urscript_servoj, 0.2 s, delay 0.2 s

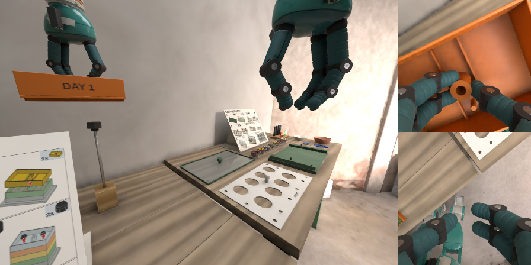R joints 102 59 -60 110 -74 102 -21, 407 -129 323, -1 0 -100, 12 -99 0, 15, tips 0 -17 146, 12 15 146, -12 15 147. L joints 118 74 -88 87 -74 93 -44, 528 302 365, 12 4 -99, 16 -99 -2, 9, tips 0 13 145, 12 -14 146, -12 -14 146. Torso joints 468. Base. Camera 201 4 313, 98 5 -20, 5 -100 0
servoj([1.7772, 1.0312, -1.0540, 1.9215, -1.2885, 1.7764, -0.3615]) # right
rq_move(225) # right
set_thumb([0.000, -0.017, 0.146]) # right
set_index([0.012, 0.015, 0.146]) # right
set_middle([-0.012, 0.015, 0.147]) # right
servoj([2.0553, 1.2936, -1.5308, 1.5118, -1.2916, 1.6154, -0.7728]) # left
rq_move(236) # left
set_thumb([0.000, 0.013, 0.145]) # left
set_index([0.012, -0.014, 0.146]) # left
set_middle([-0.012, -0.014, 0.146]) # left
set_torso([0.468])
set_base([0.000, 0.000, 0.0000])

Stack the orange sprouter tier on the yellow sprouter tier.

servoj([1.7764, 1.0325, -1.0538, 1.9227, -1.2888, 1.7759, -0.3617]) # right
set_index([0.012, 0.016, 0.146]) # right
servoj([2.0561, 1.2929, -1.5305, 1.5118, -1.2914, 1.6163, -0.7720]) # left
rq_move(255) # left
set_thumb([0.000, -0.010, 0.133]) # left
set_index([0.012, 0.007, 0.136]) # left
set_middle([-0.012, 0.005, 0.138]) # left
set_base([-0.035, 0.064, 0.0533])
